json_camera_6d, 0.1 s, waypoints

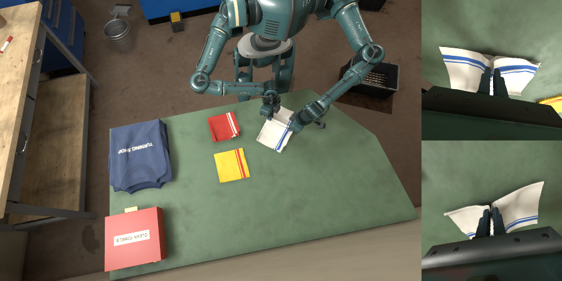R 304 -119 1098, 24 48 85, 60 -76 26, 8. L 396 -62 1063, -7 27 96, -60 76 -26, 8. Base. Camera 1843, -8 -38 -92
{"right": {"position": [0.304, -0.119, 1.098], "rotation": [-0.766, -0.443, 0.467, 0.597, -0.759, 0.260], "gripper": 0.008}, "left": {"position": [0.396, -0.062, 1.063], "rotation": [0.798, 0.593, -0.105, -0.598, 0.758, -0.260], "gripper": 0.008}, "base": [0.000, 0.000, 0.000]}

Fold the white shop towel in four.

{"right": {"position": [0.305, -0.115, 1.108], "rotation": [-0.766, -0.442, 0.467, 0.597, -0.759, 0.260], "gripper": 0.006}, "left": {"position": [0.397, -0.058, 1.073], "rotation": [0.801, 0.590, -0.104, -0.595, 0.761, -0.261], "gripper": 0.006}, "base": [0.000, 0.001, 0.000]}
